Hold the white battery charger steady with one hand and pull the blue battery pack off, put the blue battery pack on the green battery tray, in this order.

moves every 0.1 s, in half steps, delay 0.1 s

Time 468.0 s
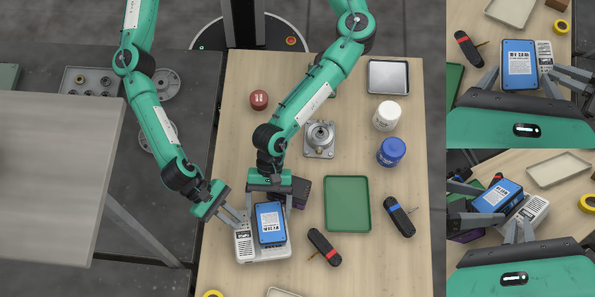C566 R485809327568553450441500419014e412781440 L504807332495572431400500507095e566760441

R498514500 L503510471502482500500
R498498500 L501508471502482500500
R498486502 L503502479502484500500
R501482506 L503496493500490500500
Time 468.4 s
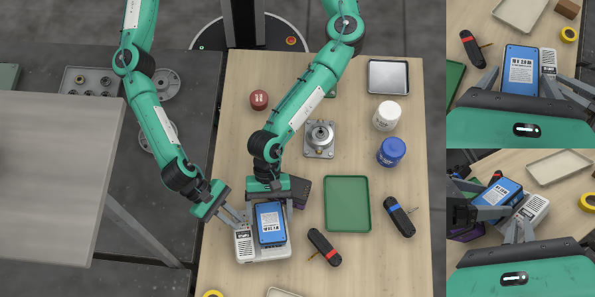C566 R485809326567557452441501419014e413779440 L505809326504573432400500495091e556761440

hold
hold
L502500502500500500460
L500500502500500500460
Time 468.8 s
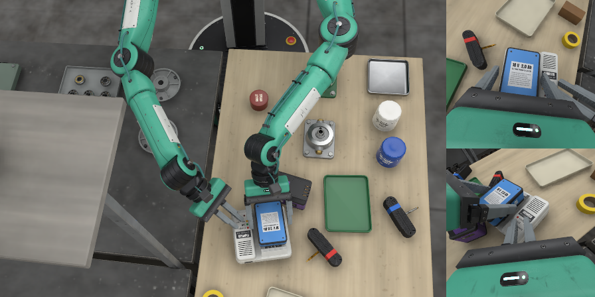C566 R485807327566557452441500419014e412778440 L505809325506573432400500492091e555761440

L501500504500500500460
L501498504500500500490
R500498502498502500500 L500498502500502500490
R499498494498506498500 L497498496500508500490
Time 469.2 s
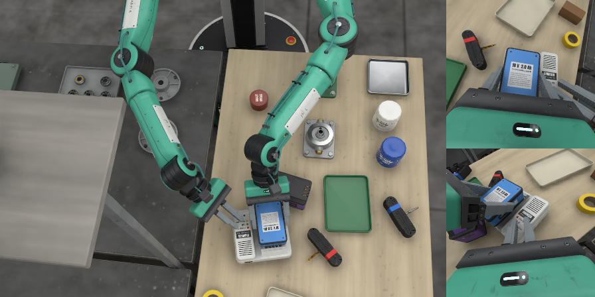C566 R485807327566557452441500419014e412778440 L505809325506573432400500492075e555761440

R497500484495510497500 L494498491500514500500
R498500474495514495500 L490498485500520500500
R495500470495518493500 L485498482498524500500
R496498474493516493500 L487500484498522500500
